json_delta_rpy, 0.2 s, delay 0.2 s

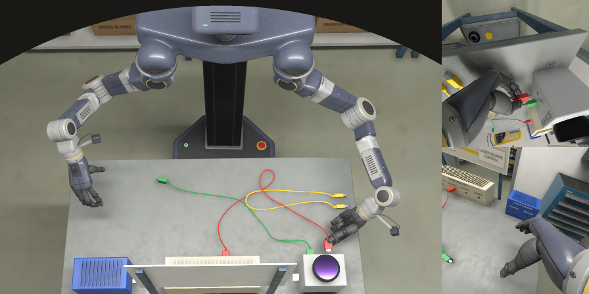R 402 -401 148, 0 37 -93, 100 0 0, 96, tips 15 -12 123, 21 106 124, 4 106 125, -13 107 122, -28 104 102. L 550 354 54, 53 -84 -8, 11 -3 99, 7, tips 15 -35 125, 24 -58 126, 6 -56 125, -10 -43 56, -22 -42 51. Base. Camera 1004 -3 1866, -40 0 -92, -1 100 0

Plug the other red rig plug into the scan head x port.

{"left": {"position": {"x": 0.1, "y": -0.4, "z": -0.1}, "grip": 0.00}}
